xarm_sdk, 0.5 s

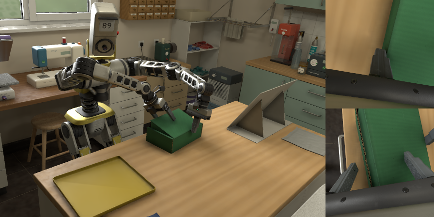R 470 79 94, 31 52 -79, 92 5 39, 95. L 619 125 77, 1 -25 -97, -100 -5 0, 0. Base. Camera 1374 -974 756, -61 69 -40, 72 69 8
right.set_servo_cartesian([470.3, 79.4, 94.1, 153.7, -27.6, 105.8])
right.set_gripper_position(738)
left.set_servo_cartesian([619.3, 125.4, 77.1, 179.9, -14.8, -87.3])
left.set_gripper_position(0)
base.move(0.0, 0.0, 0.0)

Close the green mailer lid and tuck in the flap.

right.set_servo_cartesian([461.1, 79.6, 67.5, 151.0, -26.6, 106.9])
right.set_gripper_position(735)
left.set_servo_cartesian([619.6, 125.7, 76.9, 179.9, -14.8, -87.2])
base.move(0.0, 0.1, 0.0)
